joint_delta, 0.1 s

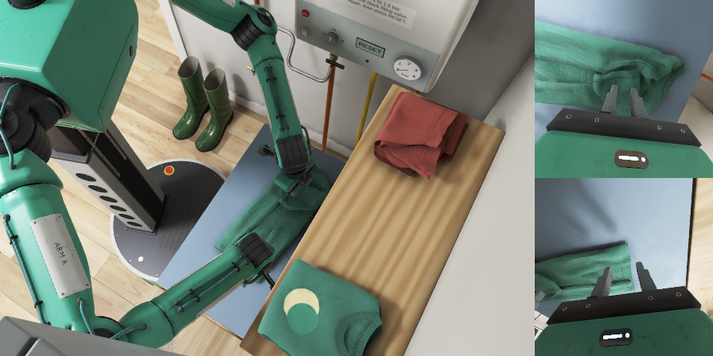R joints 78 54 -115 104 81 -59 -99, 484 -299 982, -11 6 -99, -48 -88 0, 45. L joints 48 9 -76 79 46 -85 37, 553 -46 949, 5 -2 -100, 49 87 1, 23. Torso joints 888. Base. Camera 645 -533 2142, -14 38 -91, 98 21 -6

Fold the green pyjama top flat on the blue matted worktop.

L495499494488496514497500 B500500500
